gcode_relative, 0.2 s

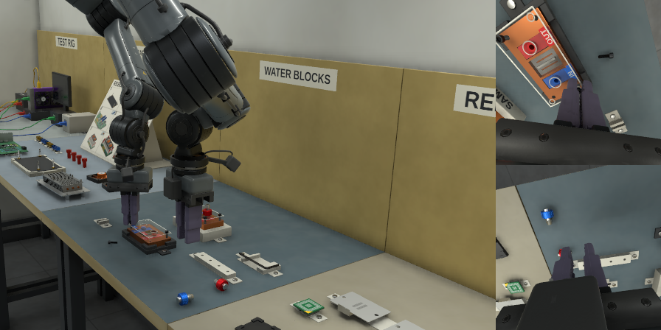R 245 -236 112, -1 0 -100, 0 100 0, 18. L 267 56 48, 0 0 -100, -77 64 0, 7. Base. Camera -278 -1084 505, 59 76 -25, 79 -61 3

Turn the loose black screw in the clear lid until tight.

T2 G91 G1 X0.3 Y0.4 Z0.0 A0.0 B0.0 C-0.1 S21.9
